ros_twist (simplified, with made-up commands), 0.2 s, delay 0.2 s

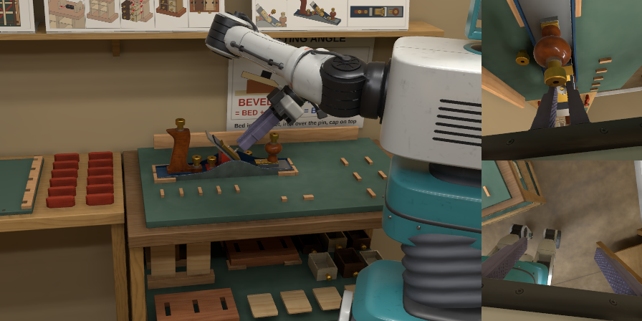R 269 -200 302, 0 0 -100, 0 -100 0, 128. L 345 497 97, -31 63 -71, -90 -45 0, 18. Base. Camera -977 162 682, 88 23 -42, 27 -96 4

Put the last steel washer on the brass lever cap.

right_twist: {linear: {x: 0.000, y: 0.000, z: 0.000}, angular: {x: 0.00, y: 0.00, z: 0.00}}
right_gripper: {position: 0.128}
left_twist: {linear: {x: -0.010, y: 0.009, z: -0.016}, angular: {x: 0.00, y: 0.00, z: 0.00}}
left_gripper: {position: 0.000}
cmd_vel: {linear: {x: 0.000, y: 0.000}, angular: {z: 0.00}}
